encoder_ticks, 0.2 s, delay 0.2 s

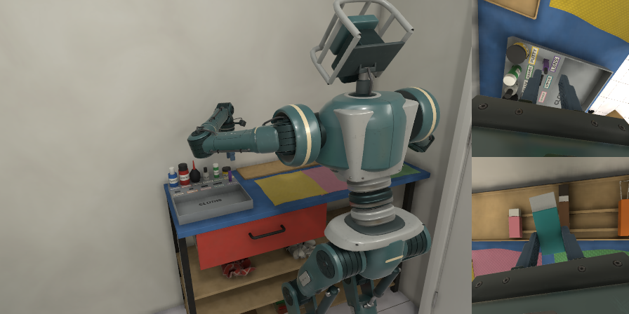R joints 36 45 -26 86 54 -76 7, 577 -348 85, 45 14 -88, 16 -98 -8, 37. L joints 74 46 -69 85 81 -99 -48, 515 269 159, -4 -4 -100, -100 -8 5, 31. Torso joints 386. Base. Camera -745 644 685, 88 -28 -37, -33 -94 -6
2460,2563,1748,3029,2661,1185,2132,37,2894,2568,1264,3016,2975,918,1499,31,386,0,0,2048

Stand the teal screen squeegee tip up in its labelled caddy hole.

2396,2544,1763,3162,2692,1256,2111,34,2891,2539,1291,2984,3035,887,1642,34,386,0,0,2048
